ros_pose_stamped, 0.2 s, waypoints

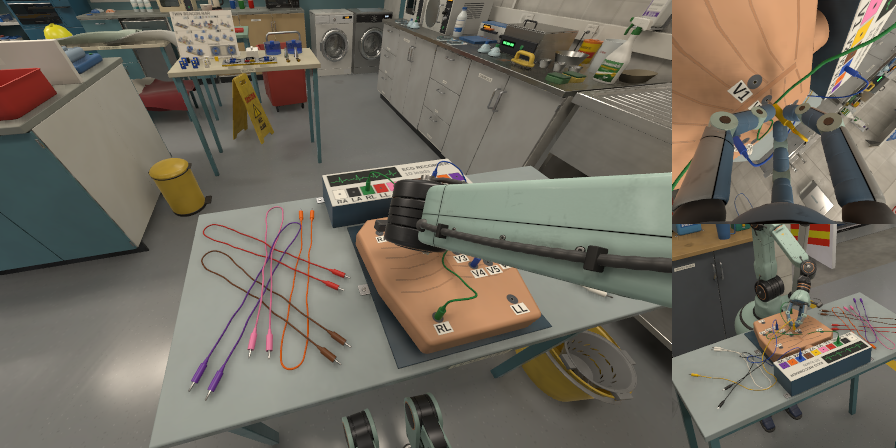R 378 -98 111, 45 -58 -67, 41 -53 74, 12, tips 0 -20 147, 11 1 146, -11 1 146. Base. Head -13 46. Camera 80 192 484, 68 -16 -72, -22 -97 0
pose: {position: {x: 0.3777, y: -0.0978, z: 0.1110}, orientation: {x: 0.866, y: 0.295, z: 0.132, w: 0.382}}
gripper: {position: 0.0122}
thumb: {thumb_x: 0.0000, thumb_y: -0.0202, thumb_z: 0.1468}
index: {index_x: 0.0113, index_y: 0.0008, index_z: 0.1460}
middle: {middle_x: -0.0108, middle_y: 0.0006, middle_z: 0.1457}
base: {forward: 0.0000, left: 0.0000, turn_left: 0.000}
head: {pan: -0.225, tilt: 0.799}

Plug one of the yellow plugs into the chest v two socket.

pose: {position: {x: 0.3780, y: -0.1033, z: 0.1110}, orientation: {x: 0.866, y: 0.295, z: 0.132, w: 0.383}}
gripper: {position: 0.0005}
thumb: {thumb_x: 0.0000, thumb_y: -0.0206, thumb_z: 0.1468}
index: {index_x: -0.0067, index_y: -0.0012, index_z: 0.1373}
middle: {middle_x: 0.0065, middle_y: -0.0012, middle_z: 0.1373}
head: {pan: -0.223, tilt: 0.799}
